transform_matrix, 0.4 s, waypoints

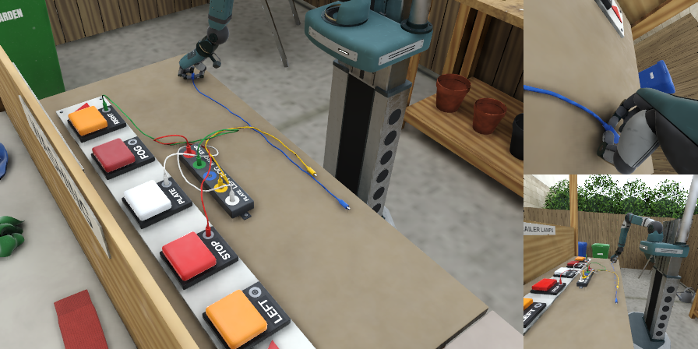R 347 -462 -1, -20 -23 -95, 82 -57 -3, 1, tips 18 35 105, 19 57 108, 6 43 71. Base. Camera 1110 1033 1005, -43 -60 -67, -81 59 0
matrix: 0.536 0.820 -0.200 0.347 0.787 -0.572 -0.233 -0.462 -0.306 -0.032 -0.952 -0.001; gripper: 0.001; thumb: 0.018 0.035 0.105; index: 0.019 0.057 0.108; middle: 0.006 0.043 0.071
base: 0.000 0.000 0.000

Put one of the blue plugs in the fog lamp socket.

matrix: 0.582 0.795 -0.169 0.348 0.763 -0.606 -0.224 -0.462 -0.280 0.002 -0.960 0.017; gripper: 0.000; thumb: 0.019 0.047 0.100; index: 0.021 0.045 0.101; middle: 0.006 0.043 0.066
